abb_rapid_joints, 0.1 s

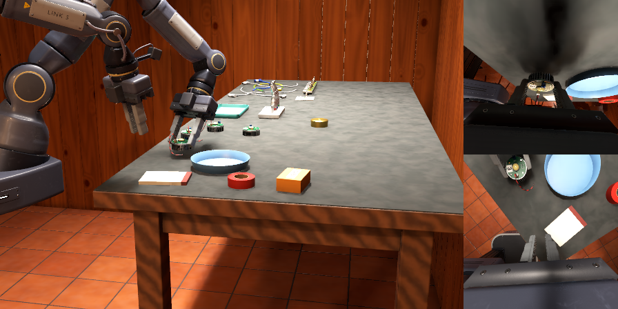R joints -63 65 5 62 -7 59 -25, 289 342 108, -1 24 -97, 100 7 0, 17. L joints 64 24 -10 91 19 79 25, 232 506 41, 18 -59 -79, 96 29 0, 49. Torso joints 441. Camera 1342 -353 384, -71 66 -26, 68 73 -1
T_ROB_R: MoveAbsJ [-63.1,64.6,4.6,62.2,-7.0,59.4,-24.5], vmax, fine, tool0;
T_ROB_R: g_MoveTo 17.4;
T_ROB_L: MoveAbsJ [64.5,24.4,-9.8,91.4,18.9,78.5,25.1], vmax, fine, tool0;
T_ROB_L: g_MoveTo 48.7;
Set_torso [440.7];

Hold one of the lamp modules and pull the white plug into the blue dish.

T_ROB_R: MoveAbsJ [-65.8,71.8,5.8,52.3,-7.1,61.5,-24.5], vmax, fine, tool0;
T_ROB_L: MoveAbsJ [62.9,23.5,-9.4,96.3,19.9,74.1,26.0], vmax, fine, tool0;
T_ROB_L: g_MoveTo 39.0;
